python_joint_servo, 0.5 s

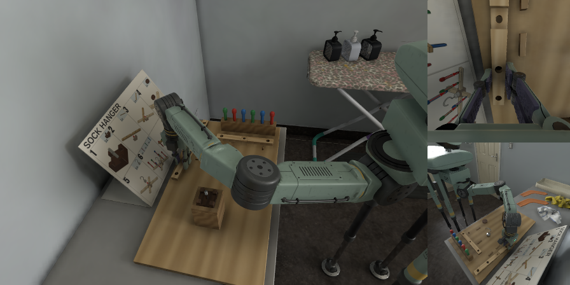R joints -19 106 94 74 -107 -91 -128, 800 -193 38, 0 0 -100, -96 29 0, 23. Torso joints 591. Base. Camera 600 451 757, 9 -71 -70, -100 -4 -9
arm.servo_j([-0.338, 1.854, 1.633, 1.300, -1.859, -1.587, -2.232])
arm.gripper.move(0.023)
torso.move(0.591)
base.move(0.000, 0.000, 0.000)

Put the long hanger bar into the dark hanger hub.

arm.servo_j([-0.443, 1.922, 1.552, 1.355, -1.911, -1.663, -2.220])
arm.gripper.move(0.000)
